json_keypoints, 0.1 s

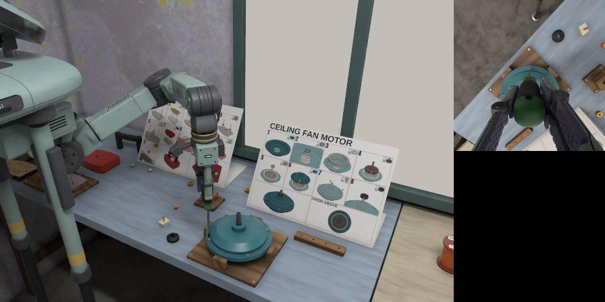R 311 -459 1007, 0 0 -100, 72 69 0, 31. Base. Camera -385 -944 1569, 76 46 -47, 51 -86 -2
{"arm": {"points": [311.1, -459.7, 1126.8, 292.9, -477.0, 1006.7, 329.4, -441.8, 1006.8]}, "base": [0.0, 0.0, 0.000]}

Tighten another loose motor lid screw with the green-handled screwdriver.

{"arm": {"points": [311.1, -459.7, 1127.9, 305.8, -479.7, 1007.9, 316.2, -439.1, 1008.0]}, "base": [0.0, 0.1, 0.000]}
